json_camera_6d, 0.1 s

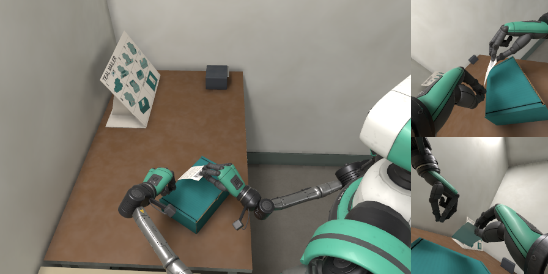R -3 124 1083, -74 -11 66, -29 -84 -46, 0, tips 14 43 124, 23 53 125, 6 53 125, -10 43 56, -22 41 51. L -112 165 1070, 17 40 90, -36 88 -32, 0, tips 14 -39 123, 23 -47 125, 6 -49 125, -10 -41 60, -21 -40 55. Base. Camera 1028, -2 -71 -71
{"right": {"position": [-0.003, 0.124, 1.083], "rotation": [-0.604, 0.533, -0.592, -0.287, -0.839, -0.463], "gripper": 0.000, "thumb": [0.014, 0.043, 0.124], "index": [0.023, 0.053, 0.125], "middle": [0.006, 0.053, 0.125], "ring": [-0.010, 0.043, 0.056], "little": [-0.022, 0.041, 0.051]}, "left": {"position": [-0.112, 0.165, 1.070], "rotation": [0.919, 0.266, -0.292, -0.356, 0.879, -0.318], "gripper": 0.000, "thumb": [0.014, -0.039, 0.123], "index": [0.023, -0.047, 0.125], "middle": [0.006, -0.049, 0.125], "ring": [-0.010, -0.041, 0.060], "little": [-0.021, -0.040, 0.055]}, "base": [0.000, 0.000, 0.000]}

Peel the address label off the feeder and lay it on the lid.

{"right": {"position": [0.000, 0.138, 1.100], "rotation": [-0.581, 0.573, -0.578, -0.313, -0.813, -0.492], "gripper": 0.000, "thumb": [0.016, 0.061, 0.117], "index": [0.021, 0.044, 0.120], "middle": [0.005, 0.042, 0.120], "ring": [-0.010, 0.044, 0.056], "little": [-0.021, 0.041, 0.051]}, "left": {"position": [-0.103, 0.157, 1.084], "rotation": [0.918, 0.266, -0.293, -0.356, 0.879, -0.317], "gripper": 0.000, "thumb": [0.014, -0.042, 0.123], "index": [0.024, -0.049, 0.125], "middle": [0.006, -0.049, 0.124], "ring": [-0.010, -0.041, 0.060], "little": [-0.021, -0.040, 0.055]}, "base": [0.000, 0.000, 0.000]}
